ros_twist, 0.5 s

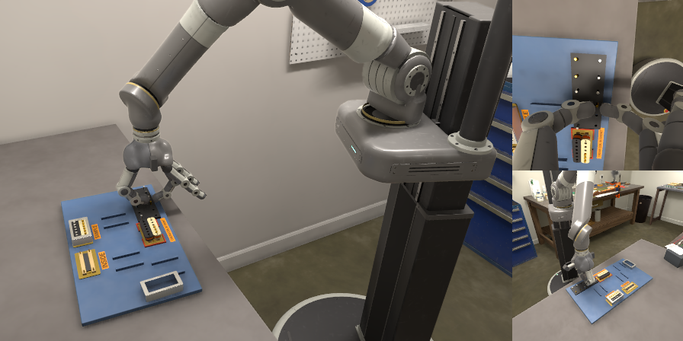R 629 -14 907, 2 0 -100, -95 -30 -2, 7, tips 0 -16 158, 30 124 157, 0 14 160, -30 122 159. Base. Camera 514 966 1566, -13 -85 -51, -99 12 4

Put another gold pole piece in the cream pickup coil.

twist: {linear: {x: 0.000, y: 0.000, z: 0.000}, angular: {x: 0.00, y: 0.00, z: 0.00}}
gripper: {position: 0.000}
thumb: {thumb_x: 0.000, thumb_y: 0.014, thumb_z: -0.001}
index: {index_x: 0.000, index_y: 0.000, index_z: 0.000}
middle: {middle_x: 0.000, middle_y: -0.015, middle_z: 0.000}
ring: {ring_x: 0.000, ring_y: 0.000, ring_z: 0.000}
cmd_vel: {linear: {x: 0.000, y: 0.000}, angular: {z: 0.000}}
